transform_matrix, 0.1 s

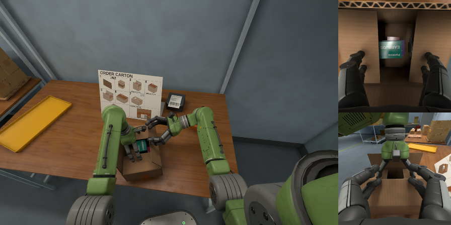R 475 7 220, -1 96 -26, 100 1 0, 65, tips 18 -41 146, 18 40 146, -18 40 147, -18 -40 146. L 478 90 122, 0 -16 -99, -100 0 0, 126, tips 18 74 146, 18 -74 146, -18 -76 145, -18 75 147. Base. Camera 107 -15 797, 63 -11 -77, -18 -98 0
right matrix: -0.006 1.000 -0.009 0.475 0.263 0.010 0.965 0.007 0.965 0.003 -0.263 0.220; gripper: 0.065; thumb: 0.018 -0.041 0.146; index: 0.018 0.040 0.146; middle: -0.018 0.040 0.147; ring: -0.018 -0.040 0.146
left matrix: 0.002 -1.000 0.004 0.478 -0.988 -0.002 -0.155 0.090 0.155 -0.004 -0.988 0.122; gripper: 0.126; thumb: 0.018 0.074 0.146; index: 0.018 -0.074 0.146; middle: -0.018 -0.076 0.145; ring: -0.018 0.075 0.147
base: 0.000 0.000 0.000

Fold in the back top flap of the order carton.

right matrix: -0.002 1.000 -0.010 0.475 0.322 0.010 0.947 0.023 0.947 -0.001 -0.322 0.211; ring: -0.018 -0.041 0.146
left matrix: 0.002 -1.000 0.001 0.477 -0.987 -0.002 -0.161 0.089 0.161 -0.001 -0.987 0.119; middle: -0.018 -0.075 0.146; ring: -0.018 0.073 0.147
